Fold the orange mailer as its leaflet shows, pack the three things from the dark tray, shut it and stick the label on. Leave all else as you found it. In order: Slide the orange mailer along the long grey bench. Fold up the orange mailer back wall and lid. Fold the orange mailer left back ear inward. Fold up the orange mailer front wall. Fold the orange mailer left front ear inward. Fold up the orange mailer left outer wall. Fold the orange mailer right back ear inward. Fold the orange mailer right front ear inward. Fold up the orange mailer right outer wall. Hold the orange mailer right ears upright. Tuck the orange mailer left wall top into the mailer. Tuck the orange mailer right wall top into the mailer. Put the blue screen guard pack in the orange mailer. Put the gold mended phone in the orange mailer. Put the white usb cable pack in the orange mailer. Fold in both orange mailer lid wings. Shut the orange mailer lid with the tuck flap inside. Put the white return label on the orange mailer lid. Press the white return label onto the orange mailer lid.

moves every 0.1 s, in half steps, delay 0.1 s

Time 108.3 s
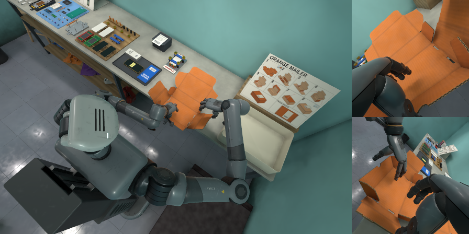C564 R564703362499600506419496558060t517508624i527586625m506583624r484585621e573667263 L513732364499600499443498418096t517513622i529394623m506393624r482393621e415704371

R506516572489498503500t500504500i500496500m500495500r500495500 L502534501
R506520572489498503500t500504500i500495500m500496500r500495500 L502526501
R505528566489500503500t500504500i500495500m500496500r500495500 L500520500
R502550547493500501500t500504500i500495500m500498500 L498520499
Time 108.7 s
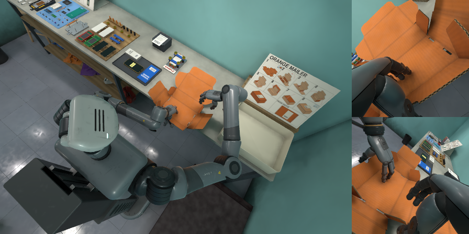C564 R565707377496600497418498557050t517513624i527580625m506578624r485579621e568667285 L513738364499600499443499418096t517513622i529394623m506393624r482393621e414705370

R504566523496500500500t500504500 L500518500m500500501
R505548507t501508499i500495499m500497499 Lm500500502
Rt501517497i499490498m500495499 L500516500493500505500
Rt500501500i500499500m500500501 L500516500
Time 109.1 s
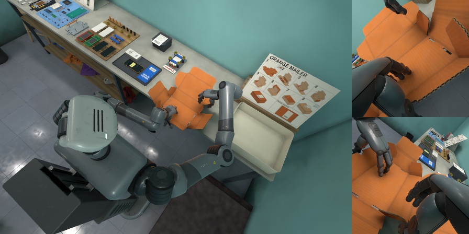C564 R565717382496600494418500557038t517520623i526574624m506575624r485576621e565670289 L513738364500600501443501418096t517513622i529394623m506393623r482393621e414705370

Rt499495501i500504501 Lm500500502
Rm500503501 Lm500500502
R503504504
hold
